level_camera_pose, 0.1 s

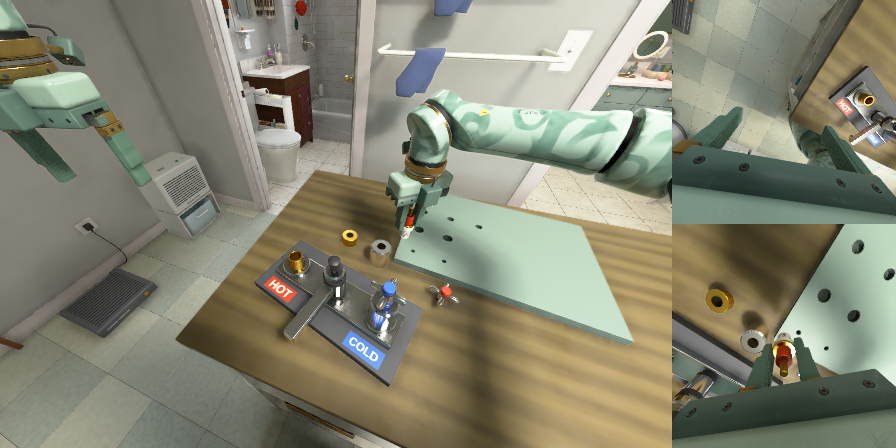R 157 334 361, 0 100 0, 95 0 31, 29. L -339 169 284, 0 100 0, 100 0 -8, 110. Base. Camera 441, 0 69 73, 100 0 0
R539584340500600500595500531029 L415542321500600500600500492110 B500500500

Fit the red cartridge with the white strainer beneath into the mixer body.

R526582336500600500591500540000
